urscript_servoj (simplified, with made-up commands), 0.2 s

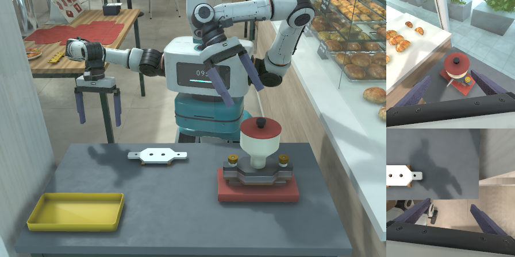R joints 146 81 -121 127 -74 98 -138, 342 -342 93, 14 1 -99, 8 -100 0, 128. L joints 154 17 -115 96 -64 109 -62, 411 193 293, 32 56 -77, 87 -50 -1, 128. Torso joints 193. Base. Camera 1410 322 788, -82 -24 -52, -26 96 -3
right: servoj([2.5494, 1.4070, -2.1072, 2.2240, -1.2833, 1.7190, -2.4133])
right: rq_move(0)
left: servoj([2.6959, 0.2957, -2.0011, 1.6839, -1.1225, 1.9082, -1.0740])
left: rq_move(0)
set_torso([0.193])
set_base([0.000, 0.000, 0.0000])

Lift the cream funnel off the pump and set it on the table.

right: servoj([2.5502, 1.4031, -2.1064, 2.2255, -1.2814, 1.7204, -2.4092])
left: servoj([2.6987, 0.3006, -2.0003, 1.6897, -1.1228, 1.9067, -1.0725])
set_base([0.009, 0.000, -0.0429])
